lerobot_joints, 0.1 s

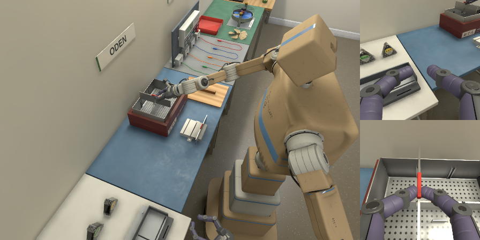R joints 46 21 -53 82 2 -70 153, 631 -245 194, 78 -21 -58, -26 -97 0, 0, tips 0 -9 144, 0 6 145. L joints -43 52 50 110 -53 28 135, 340 430 259, 72 -60 -34, -64 -77 0, 18, tips 0 18 146, 0 -17 146. Torso joints 643. Base. Camera 367 724 1150, 9 -64 -76, -99 -14 1
{"right_j1.pos": 46.0, "right_j2.pos": 21.4, "right_j3.pos": -52.9, "right_j4.pos": 81.7, "right_j5.pos": 1.7, "right_j6.pos": -69.8, "right_j7.pos": 152.6, "right_grip.pos": 0, "right_thumb_x.pos": 0.0, "right_thumb_y.pos": -9.3, "right_thumb_z.pos": 144.2, "right_index_x.pos": 0.0, "right_index_y.pos": 6.4, "right_index_z.pos": 144.7, "left_j1.pos": -42.5, "left_j2.pos": 51.7, "left_j3.pos": 50.0, "left_j4.pos": 109.6, "left_j5.pos": -52.5, "left_j6.pos": 27.9, "left_j7.pos": 135.0, "left_grip.pos": 14, "left_thumb_x.pos": 0.0, "left_thumb_y.pos": 17.6, "left_thumb_z.pos": 146.1, "left_index_x.pos": 0.0, "left_index_y.pos": -16.8, "left_index_z.pos": 146.3, "t1.pos": 642.8, "forward.pos": 0.0, "left.pos": 0.0, "turn_left.pos": 0.0}

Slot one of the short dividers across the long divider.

{"right_j1.pos": 44.9, "right_j2.pos": 20.9, "right_j3.pos": -53.1, "right_j4.pos": 81.1, "right_j5.pos": 5.3, "right_j6.pos": -68.9, "right_j7.pos": 149.6, "right_grip.pos": 0, "right_thumb_x.pos": 0.0, "right_thumb_y.pos": 16.1, "right_thumb_z.pos": 128.5, "right_index_x.pos": 0.0, "right_index_y.pos": -29.6, "right_index_z.pos": 117.9, "left_j1.pos": -42.5, "left_j2.pos": 51.7, "left_j3.pos": 49.9, "left_j4.pos": 109.5, "left_j5.pos": -52.5, "left_j6.pos": 28.0, "left_j7.pos": 134.9, "left_grip.pos": 14, "left_thumb_x.pos": 0.0, "left_thumb_y.pos": 17.6, "left_thumb_z.pos": 146.1, "left_index_x.pos": 0.0, "left_index_y.pos": -16.4, "left_index_z.pos": 145.6, "t1.pos": 643.1, "forward.pos": -0.1, "left.pos": 0.1, "turn_left.pos": 0.0}
